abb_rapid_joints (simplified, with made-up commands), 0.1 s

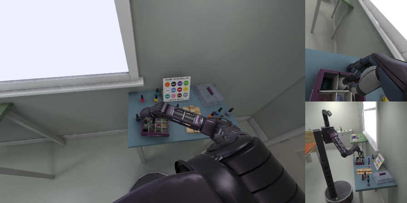R joints 12 43 -37 107 35 -53 11, 435 -152 86, -1 1 -100, 87 49 0, 23, tips 13 22 104, 21 58 105, 5 57 105, -9 35 53, -18 33 48. Torso joints 806. Base. Camera 116 -37 718, 54 -27 -80, -46 -89 0
MoveAbsJ [12.1,42.7,-37.1,107.3,34.6,-53.2,11.2], v10, fine, tool0;
g_MoveTo 22.9;
Set_thumb [12.7,21.8,104.3];
Set_index [20.5,57.5,105.2];
Set_middle [4.8,57.1,105.3];
Set_ring [-8.8,34.6,52.9];
Set_little [-18.2,33.0,47.8];
Set_torso [805.6];
Set_base [0.0,0.0,0.0];

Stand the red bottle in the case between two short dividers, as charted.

MoveAbsJ [14.4,42.6,-35.6,106.0,35.5,-53.0,11.4], v150, fine, tool0;
g_MoveTo 23.4;
Set_thumb [12.8,21.5,104.3];
Set_index [19.5,57.5,105.2];
Set_middle [4.7,57.4,105.3];
Set_ring [-8.8,34.6,54.9];
Set_little [-17.6,32.6,49.1];
